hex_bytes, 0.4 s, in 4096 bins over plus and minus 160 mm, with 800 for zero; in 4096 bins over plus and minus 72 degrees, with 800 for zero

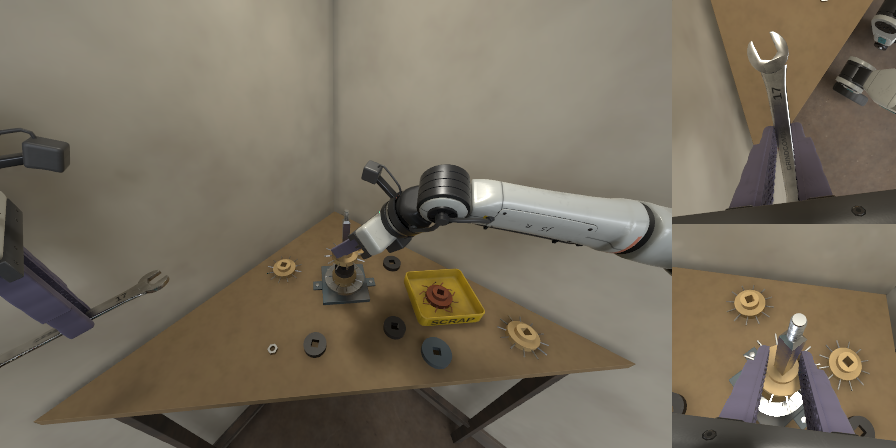R 19 374 378, -47 78 42, 67 0 74, 33. L -327 285 161, 0 100 0, 71 0 -71, 17. Base. Camera 507, 0 64 77, 100 0 0

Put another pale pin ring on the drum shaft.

7097FB92A8008008009CB800800800800800800FFF800800800
